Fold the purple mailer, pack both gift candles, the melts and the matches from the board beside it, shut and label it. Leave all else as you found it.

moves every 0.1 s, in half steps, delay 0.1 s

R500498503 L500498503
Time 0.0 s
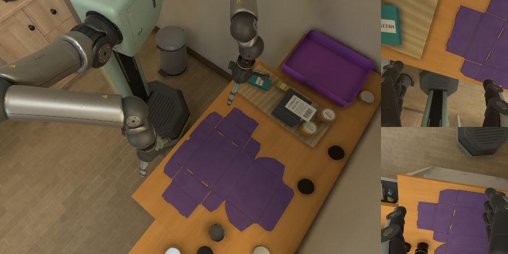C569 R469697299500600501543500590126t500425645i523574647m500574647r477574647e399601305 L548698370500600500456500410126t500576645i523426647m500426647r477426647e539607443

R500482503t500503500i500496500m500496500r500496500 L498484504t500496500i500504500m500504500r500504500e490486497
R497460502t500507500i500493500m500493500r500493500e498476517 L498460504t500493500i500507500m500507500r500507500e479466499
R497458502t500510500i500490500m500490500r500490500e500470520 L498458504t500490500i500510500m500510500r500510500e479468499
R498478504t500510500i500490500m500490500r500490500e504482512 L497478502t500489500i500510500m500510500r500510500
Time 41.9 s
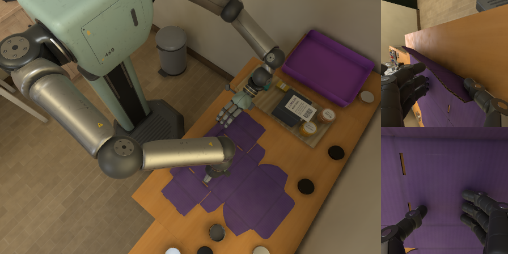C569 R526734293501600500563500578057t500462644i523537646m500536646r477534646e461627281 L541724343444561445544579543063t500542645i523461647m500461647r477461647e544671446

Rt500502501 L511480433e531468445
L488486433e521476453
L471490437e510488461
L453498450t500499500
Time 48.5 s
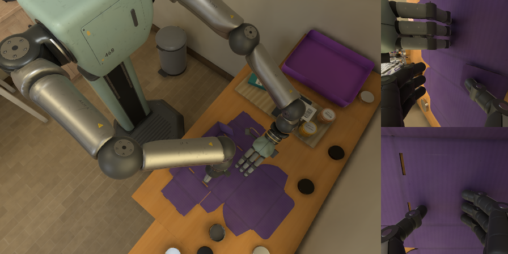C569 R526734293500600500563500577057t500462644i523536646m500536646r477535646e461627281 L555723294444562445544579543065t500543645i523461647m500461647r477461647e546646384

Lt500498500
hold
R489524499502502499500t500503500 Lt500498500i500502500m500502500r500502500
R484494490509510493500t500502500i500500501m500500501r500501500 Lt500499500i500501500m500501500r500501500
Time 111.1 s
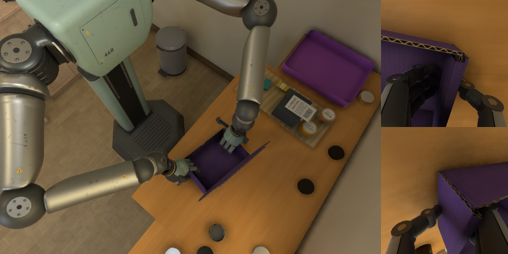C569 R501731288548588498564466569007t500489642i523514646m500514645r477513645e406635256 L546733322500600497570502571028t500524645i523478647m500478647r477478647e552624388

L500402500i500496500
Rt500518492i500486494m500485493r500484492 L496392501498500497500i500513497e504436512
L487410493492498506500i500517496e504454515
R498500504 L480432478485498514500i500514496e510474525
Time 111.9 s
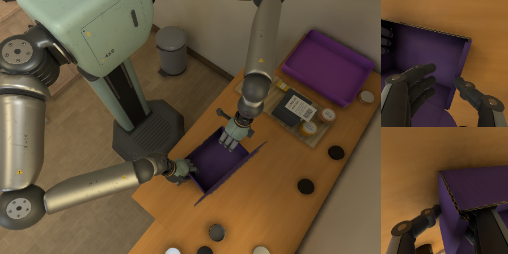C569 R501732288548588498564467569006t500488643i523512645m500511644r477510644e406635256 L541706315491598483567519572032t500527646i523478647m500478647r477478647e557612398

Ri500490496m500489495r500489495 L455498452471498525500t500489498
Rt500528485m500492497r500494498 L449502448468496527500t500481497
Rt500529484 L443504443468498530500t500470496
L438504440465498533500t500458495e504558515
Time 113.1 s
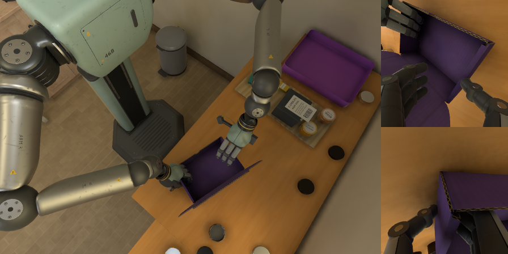C569 R495732283544590494568472568005t500482644i523507644m500505642r477502641e402634255 L537702302475588459558547566054t500535643i523464647m500464647r477464647e560620405

R510498510495504507500 L488502494497500505500t500499502i500507500m500507500r500507500
R504498505488508514500 L499494498500500500500t500502502i500510500m500510500r500510500
R502498503485508514500 L499486508499498498500t500501501i500511500m500511500r500511500
R502496503485508514500t500526486i500489496m500492497r500496498 L494480518t500498500i500500499m500500499r500500499
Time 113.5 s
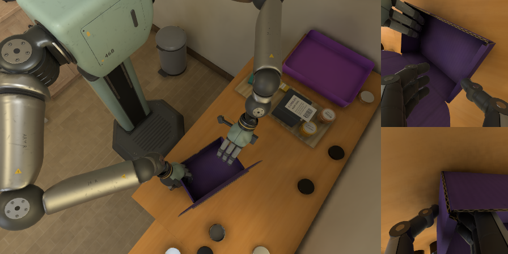C569 R495732282538592488572478566004t500485643i523510644m500507643r477504642e408633256 L537702302475588459559547566050t500537645i523469647m500469647r477469647e560619405

R499498506487506513500i500487495m500489496r500492497 L486474521t500492499i500501499m500501499r500501499
R501496504490504510500t500524487m500487495r500488495 L478478517498500504500t500489499i500501499m500501499r500501499
R504498505495500507500 L474492500490496510500t500499500i500502500m500502500r500502500e505510516
R510498510498494501500 L472506484482492516500t500499501i500504501m500504501r500504501
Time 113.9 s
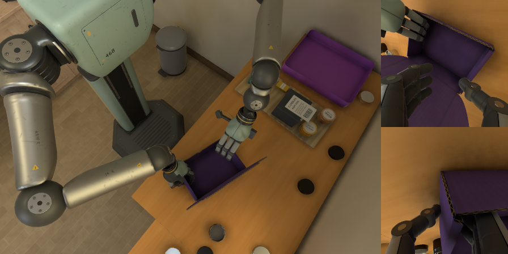C569 R495732283530593479576490564004t500487643i523510644m500509644r477507643e418633257 L535697305475587458557548566041t500532644i523473646m500473646r477473646e561618409

R516500518499488498500 L472512477478490520500t500498501m500504501
R522500521500486497500 L472514477475490520500t500496500i500504500m500504500r500504500
R526498523502484499500e519498505 L472512477476490519500t500495500i500503500
R526498523502486499500e521496504 L472512477476490519500t500495500
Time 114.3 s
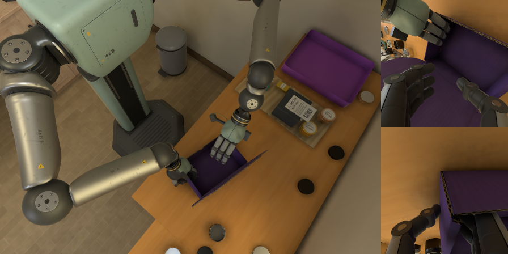C569 R499732286531593481571490570004t500487643i523510644m500508644r477507643e421633258 L529699300467576444546565561035t500529645i523476647m500477647r477476647e562626414

R520498520500488497500 L470512475478490520500t500499500m500501500
R515498516500490497500m500487494r500488494 L472512477478490520500t500496499i500503500m500503500r500503500
R510498513502492499500 L470512475476490519500t500498500i500500499m500501500r500501500
R505498506 L473512478478492517500t500497500i500501500m500501500r500501500
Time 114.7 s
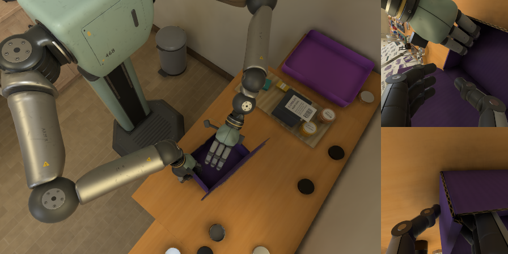C569 R504732290534593485564489576004t500487643i523510644m500508644r477507644e424633259 L523701294462560430531580552030t500526645i523478647m500478647r477478646e560638418

L483506488486496511500t500499500i500499500m500499500r500499500
hold
R498498501
hold
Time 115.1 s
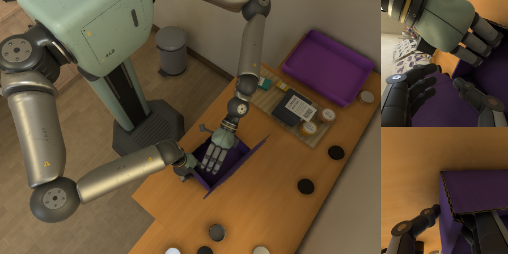C569 R505732290534593486563489577004t500487643i523510644m500508644r477507643e425633259 L519703291460549423522587544027t500524645i523479646m500479647r477479646e559645420

hold
hold
R497500502 L497498502
R494500502t500524488r500487493 L497498505
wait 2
L496498495
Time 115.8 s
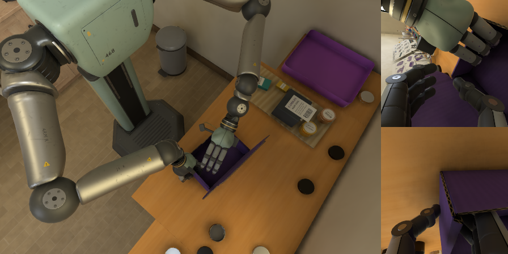C569 R504732290534593486563489577004t500487644i523510644m500508644r477507643e425633259 L519703291461549423522587544027t500524645i523479646m500478647r477478646e559645420

R500498503500498497500t500522489i500489496m500488494r500488494 L487506470500508500500
R498496501503500495500t500520490i500490496r500489494 L474516444500518500500e485500423
R496496498505500493500t500519491m500489495 L465526439500516500500
R498496497505500493500i500491496 L462530448499508498500
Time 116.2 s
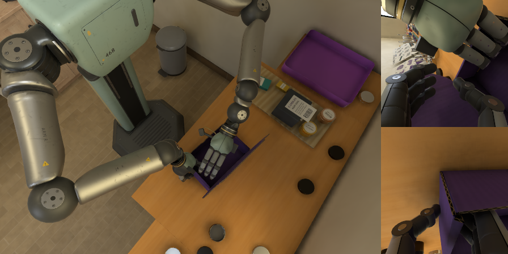C569 R504732291536593487563487577004t500487644i523510645m500508644r477507643e423633259 L516705285455549425525587543027t500524645i523479646m500478647r477478646e557645412

R498496501503500495500t500518491m500490495 L472528474
R498496504502500496500t500518492i500492497r500490495 L489520496
R498498504t500517492 L501516504
R501500502 L503518508t500501501
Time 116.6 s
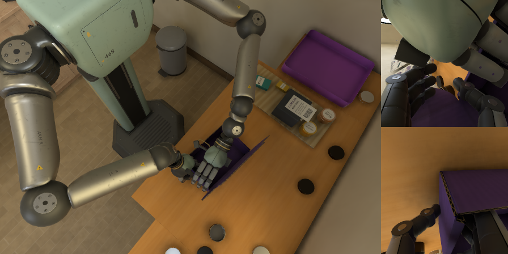C569 R504732290539592490562482576004t500487644i523510645m500508644r477507644e420634258 L511710277453549427527587541027t500523644i523478646m500478647r477478646e553649403

R501500502500500500500 L503518508
R501500502498500501500 L502518506t500506502
L504516505t500509503
Lt500512503
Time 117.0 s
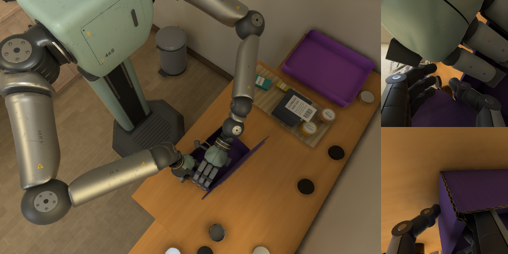C569 R504732291538592489562483576004t500486644i523510645m500508644r477507644e420634258 L512713278453549427527587541019t500516642i523478646m500478647r477478646e553650403

Lt500515504
Rt500516493r500489494 Lt500517504
Lt500519505
Lt500520505
R500498500 Lt500522505
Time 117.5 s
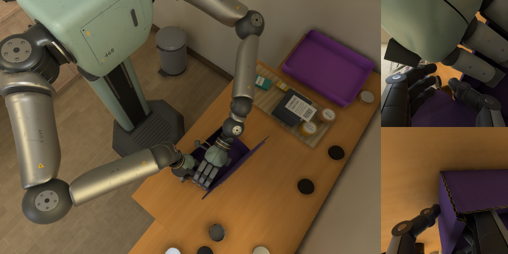C569 R504732291538592489562484576005t500486644i523510645m500508644r477507644e421634258 L512713278453549427526587541019t500516642i523478646m500478647r477478646e553650403

Lt500523505
Lt500524505
Lt500525504
Lt500526504
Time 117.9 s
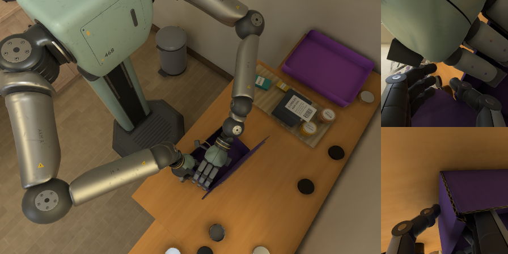C569 R504732291538592489562484576005t500486644i523510645m500508644r477507644e421634258 L512712278453549426526587541021t500518643i523478646m500478647r477478646e553650403

Lt500527504
Rt500512495i500494498m500492496r500491495 Lt500527504
Rt500509497i500496499m500493497r500492496 L504522505t500527504
Rt500507498i500497499m500495498r500493496 L504524505t500528504
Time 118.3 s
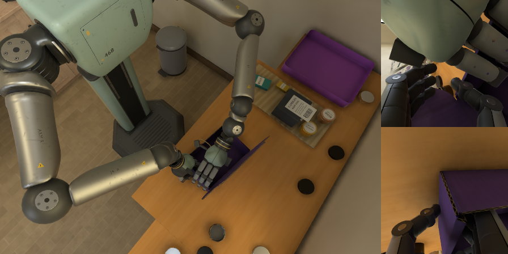C569 R504732291538592489562484576005t500486644i523510645m500508644r477507644e421634258 L512712278453548426526588541023t500520644i523478646m500478647r477478646e553650403

Rt500507498i500498499m500496498r500494497 L505526506t500529504
Rt500506498i500499500r500496498
Rm500497498 Lt500530503
Ri500499500r500497498 Lt500530503
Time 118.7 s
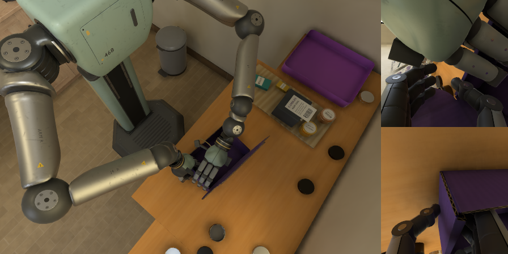C569 R504732291538592489562484577006t500486645i523511646m500509645r477508644e421634258 L512712278453548426526588540024t500520644i523478646m500478647r477478646e553650403

Rt500505498 Lt500530503
Lt500530503
Ri500499499m500497499
Rr500497499
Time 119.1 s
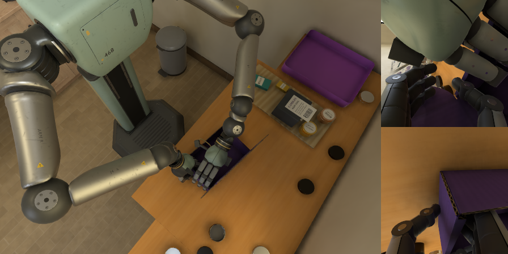C569 R504732291538592489562484577007t500486645i523511646m500510644r477508644e421634258 L512712278453548426526588540025t500521644i523478646m500478647r477478646e553650403

Rt500504499m500498499r500498499
Rt500501499i500499500m500499499r500499499 L502526503
Rt500499500i500500501m500500499r500500499 L501524502
Ri500501500m500501500r500501500 L500524503t500530503
Rt500499500 L498524501
Ri500502500m500502501r500502501 L502526503
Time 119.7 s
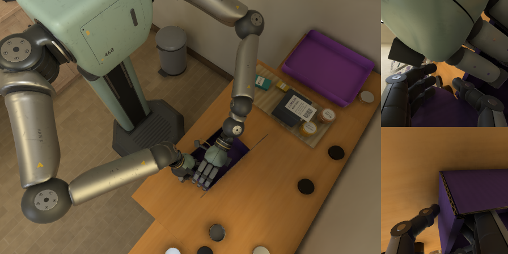C569 R504732291538592489562483577009t500484645i523512646m500510644r477509643e421634258 L512712278453549426527587541026t500522644i523478646m500478647r477478646e553650403

Rt500498500i500504500m500503500r500503500 L505526506503500500500
Rt500493500i500508501m500508501r500508501 L504526505
Rt500492500i500508501m500508502r500509502 L498524501
Rt500494500m500507501r500509502 L500524503
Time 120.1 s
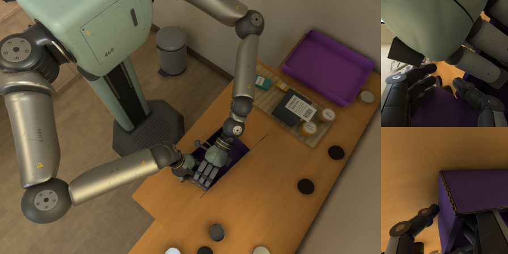C569 R504732291538592489562483576014t500482645i523516646m500513645r477512644e420634258 L512712278453549427526587541027t500523644i523478646m500478647r477478646e553650403

Rt500498500m500505501
Rr500504501 L502526506t500528502
Ri500501500 Lt500527502
hold
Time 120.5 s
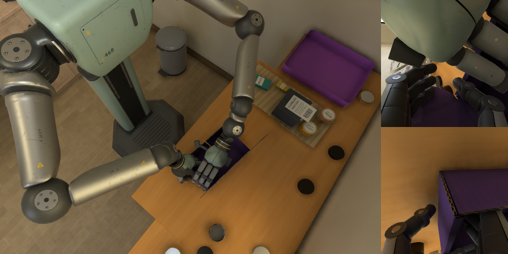C569 R504732291538592489562483577027t500476645i523521647m500521646r477521646e420634258 L512712278453549427526587541027t500523644i523478646m500478647r477478646e553650403

hold
hold
Lt500526503
R500502497
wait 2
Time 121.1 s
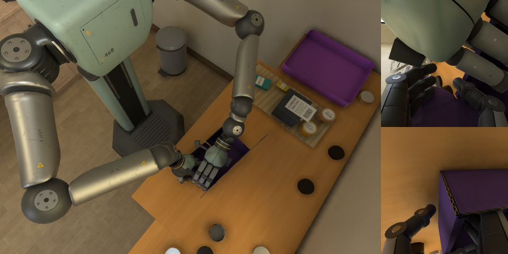C569 R504732290538592489562483577027t500476645i523522647m500521646r477522646e420634258 L512712278453549427526587541027t500523644i523478646m500478647r477478646e553650403

hold
L501506504t500525503
L503486508
L519466528502500499500t500523503e518472526
L536452553502502499500t500517502e529458546
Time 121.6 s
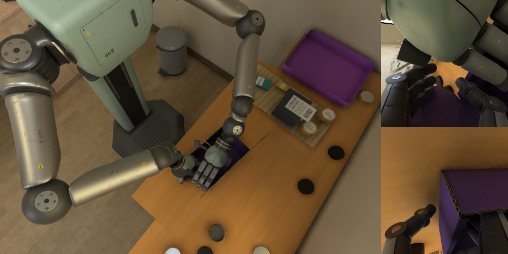C569 R504733290538592489562483576027t500476645i523522647m500521646r477522646e420634258 L512710278453549427527587542034t500530646i523478646m500478647r477478646e554649403

L546452568505510493500t500505501
R499490506 L547466573510516487500t500485498
R498456501 L550474573513520485500t500481498
R497420500e498456494 L551478572516522485500t500482497
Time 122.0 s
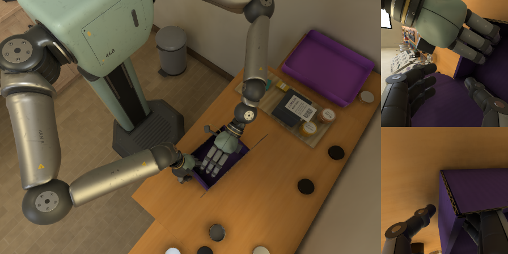C569 R504732290538592489562483577027t500476645i523522647m500521646r477522646e420634258 L521702291451555432534584543046t500542648i523478646m500478647r477478646e559639414

R498402501e501442494 L551478572516522485500
R500406503e501446494 L549480569513520485500
R498444504e503470500 L527488545508514491500
L511494517
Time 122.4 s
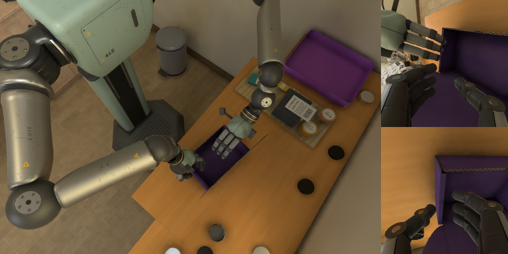C569 R504713290538592489562483576027t500476645i523522647m500521646r477522646e419623256 L531698306449567446550574545029t500525645i523478646m500478647r477478646e562626420

hold
R499500498 L499500498502500499500
hold
hold
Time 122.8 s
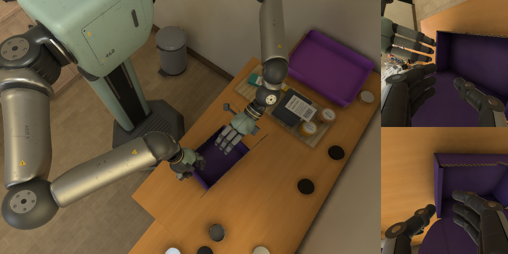C569 R504711290538592489562483576027t500476645i523522647m500521646r477522646e419621256 L533697308449569449552573546028t500524645i523478646m500478647r477478646e562625420

hold
R500498503
R498498504
hold
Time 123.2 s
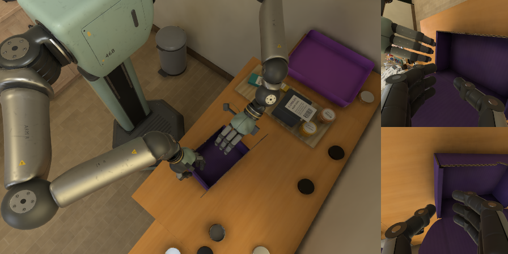C569 R504711290538592489562483576027t500476645i523522647m500521646r477522646e419621256 L533697308449569449552572546028t500524645i523478646m500478647r477478646e562625420

hold
hold
R489472496504500499500t500497500i500503500m500504500r500503500 L526498536509500488500t500503500i500496500m500496500r500496500
R475448487510498497500 L556496568516498478500t500507500i500492500m500492500r500492500e503454530
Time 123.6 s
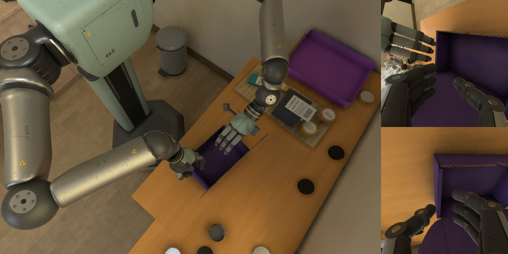C569 R504711291538592489562483576028t500476645i523522647m500521646r477522646e419621256 L534698309449570450553571546028t500524645i523478646m500478647r477478646e562625420

R456452476518498494500i500503500r500503500 L567492582519498472500t500510500i500489500m500489500r500489500
R438472467524498491500 L564496585520498474500t500512500i500488500m500488500r500488500
R432484459528498491500 L560498583521496476500t500512500i500488500m500488500r500488500
R431486457529498492500 L559500586521494478500t500512500i500489500m500489500r500489500
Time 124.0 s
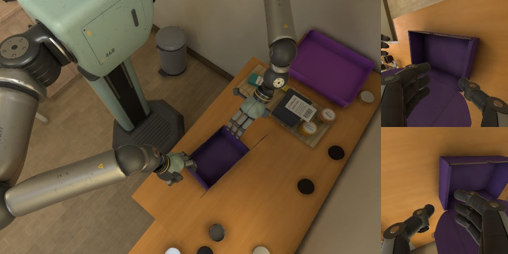C569 R494702285542591503560469574034t500474645i523525647m500525646r477525647e400619254 L549697327465585459564553556050t500534645i523467647m500467647r477466647e563615428

R431484457529498492500 L556502591519492482500i500492500e496474537
R438484463527498492500 L552506596520490487500e496480541
R463490478515498493500 L548508597518486491500e495486545
R488496494 L544508595518486491500
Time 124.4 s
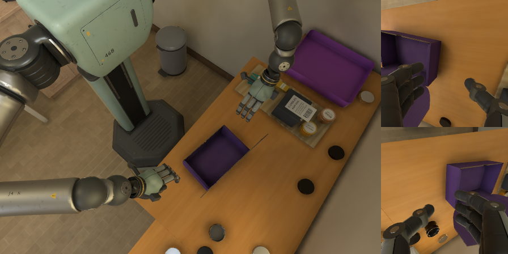C569 R480699276547585522557451566034t500474645i523525647m500525646r477525647e374620257 L561698347479593471565536567068t500544645i523458647m500458647r477458647e562610438

L545508597518486491500
L545508597517486489500
L544508595517486489500
L544508595518486491500
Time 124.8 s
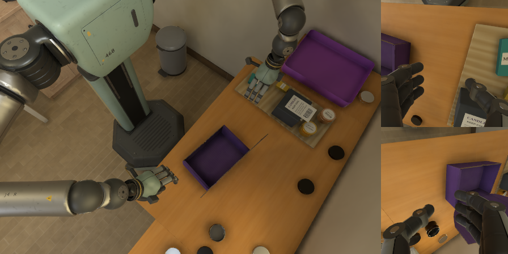C569 R480699276547585523557451566034t500474645i523525647m500525646r477525647e372621258 L571701368488597481559523578069t500544645i523457647m500458647r477457646e560609450

L544508598518484491500e490496536
L544508595518484491500e490498533
L545508597517486489500e489502529
L542508589517486489500e490500526
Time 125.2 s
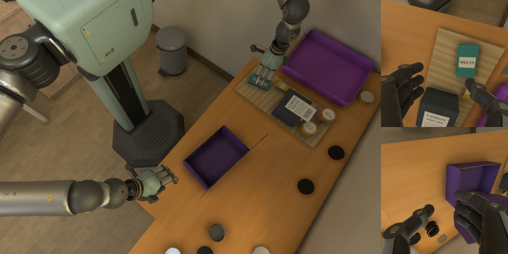C569 R480699276547585522557451566034t500474645i523525647m500525646r477525647e372620258 L581703389496600493550508586069t500544645i523457647m500458647r477457646e558609459

L525502554511492494500e496502511
L506500521e500502500
hold
hold
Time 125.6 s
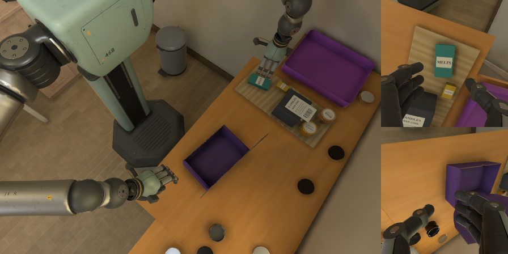C569 R480699276547585522557451566034t500474645i523525647m500525646r477525647e372620258 L586704400500600499546501589069t500544645i523457647m500458647r477457646e556609463

L499496498
hold
L500524500
L500568497
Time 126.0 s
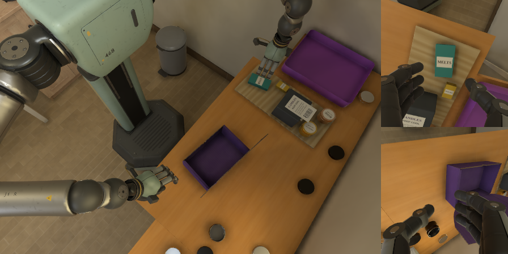C569 R480699276547585522557451566034t500474645i523525647m500525646r477525647e372621258 L586704399500600499546501589069t500544645i523457647m500458647r477457646e556609463

L502598499
L502600499
L498584501
L497562502e508516478
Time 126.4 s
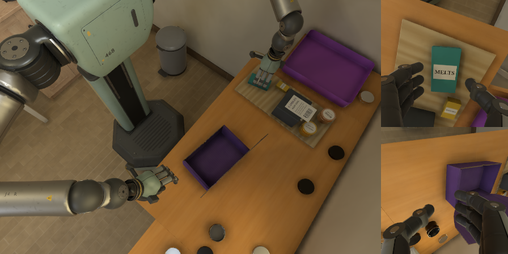C569 R480699276547585522557451566034t500474645i523525647m500525646r477525647e372621258 L587724398499600499546501589069t500544645i523457647m500458647r477457646e558616458

L497536502e506510485
L498512501e505506493
hold
hold
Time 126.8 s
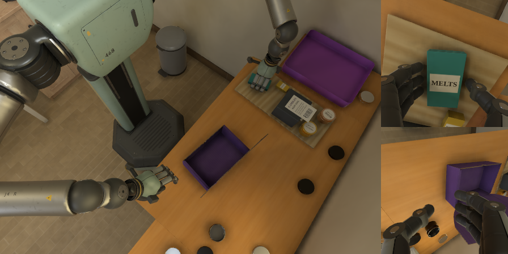C569 R480699276547585522557451566034t500474645i523525647m500525646r477525647e372621258 L586731398500600499546501589069t500544645i523457647m500458647r477457646e559619456

hold
Lt500496500i500504500m500503500r500504500
Lt500495500i500505500m500505500r500505500
Lt500495500i500505500r500505500
Lt500495500i500505500m500505500r500505500
Lt500495500i500505500m500505500r500505500
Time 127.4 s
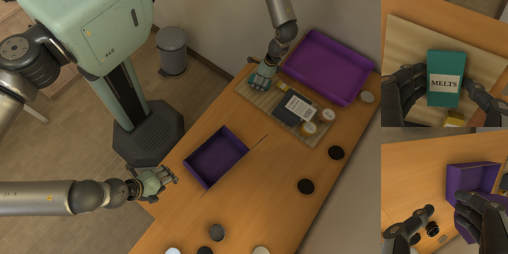C569 R480699276547585522557451566034t500474645i523525647m500525646r477525647e372621258 L586731399500600499546501589062t500541645i523461647m500461647r477461647e559618456

Lt500495500i500505500m500505500r500505500
Lt500495500i500505500m500505500r500505500
Lt500495500i500505500m500505500r500505500
Lt500499500i500501500m500501500r500501500
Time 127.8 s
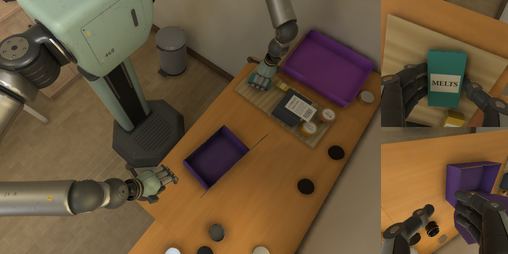C569 R480699276547585522557451566034t500474645i523525647m500525646r477525647e372621258 L586731399500600499546501589052t500536645i523467647m500467647r477467647e559618456

Lt500495499i500501499m500501499
Lt500492498i500503499m500503499r500503499
Lt500490498i500504499m500504499r500504499
L498486501
L498462501i500505500m500505500r500505500
L497432500
L497406500r500505499
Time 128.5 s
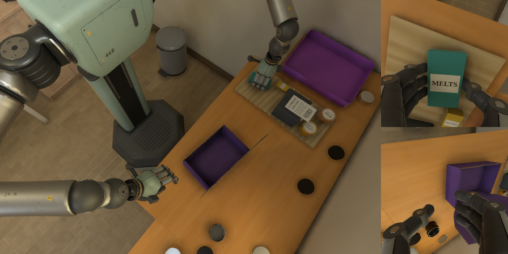C569 R480699276547585522557451566034t500474645i523525647m500525646r477525647e372621258 L586728399500600499546501589051t500535645i523467646m500467646r477467646e559617457

L491398489
L482404471500502500500e500460490
L468430446502506499500e508464465
L455466423503510500500
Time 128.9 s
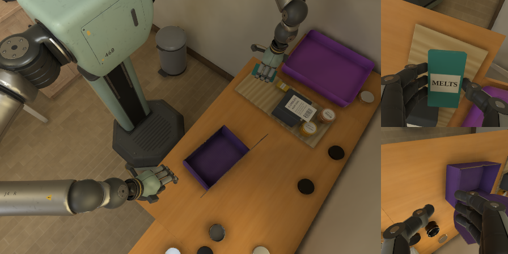C569 R480699276547585522557451566034t500474645i523525647m500525646r477525647e372621258 L585708396500600498547501588050t500535645i523467647m500467647r477467646e557610460

L445492411501510502500
L442498406500510500500
L443498408500510500500
L444498409498510501500e508488407
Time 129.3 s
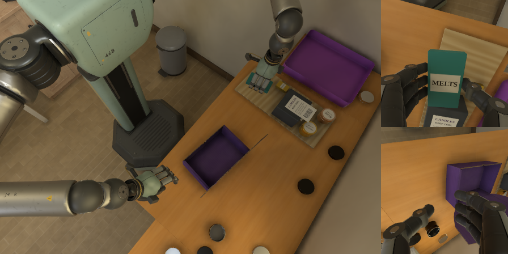C569 R480699276547585522557451566034t500474645i523525647m500525646r477525647e372621258 L574703377500600500553500585050t500535645i523467647m500467647r477467646e561607446

L443498408498510501500
L444496406500512500500
L446498408500512500500
L446498408497510500500
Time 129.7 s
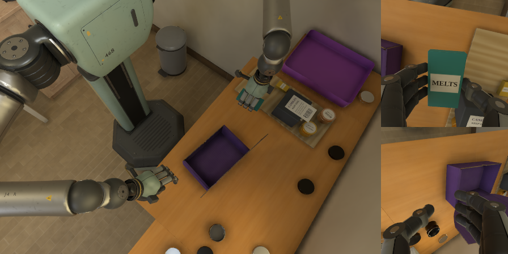C569 R480699276547585522557451566034t500474645i523525647m500525646r477525647e372621258 L562703357500600500560500580050t500535645i523467647m500467647r477467646e562605426

L444498409497510500500
L444498409500510500500e475498400
L443498408500510500500e466496395
L444498409499510498500e458484401
